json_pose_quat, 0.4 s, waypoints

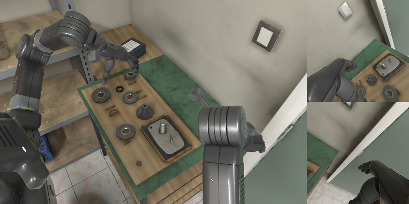R 580 -112 346, 0 0 -100, 100 0 0, 96, tips 15 -12 123, 21 106 124, 4 106 125, -13 107 122, -28 104 102. L 421 276 347, 0 0 -100, -100 0 0, 96, tips 15 12 123, 21 -106 124, 4 -106 125, -13 -107 122, -28 -104 102. Base. Camera 272 -257 842, 30 58 -76, 89 -45 2
{"right": {"position": [0.580, -0.112, 0.346], "rotation": [0.002, -0.707, -0.707, 0.001], "gripper": 0.096, "thumb": [0.015, -0.012, 0.123], "index": [0.021, 0.106, 0.124], "middle": [0.004, 0.106, 0.125], "ring": [-0.013, 0.107, 0.122], "little": [-0.028, 0.104, 0.102]}, "left": {"position": [0.421, 0.276, 0.347], "rotation": [0.001, 0.707, -0.707, -0.001], "gripper": 0.096, "thumb": [0.015, 0.012, 0.123], "index": [0.021, -0.106, 0.124], "middle": [0.004, -0.106, 0.125], "ring": [-0.013, -0.107, 0.122], "little": [-0.028, -0.104, 0.102]}, "base": [0.000, 0.000, 0.000]}

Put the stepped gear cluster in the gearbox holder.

{"right": {"rotation": [0.001, -0.707, -0.707, 0.001]}, "left": {"position": [0.420, 0.276, 0.347], "rotation": [0.002, 0.707, -0.707, 0.000]}, "base": [0.012, -0.052, 0.000]}
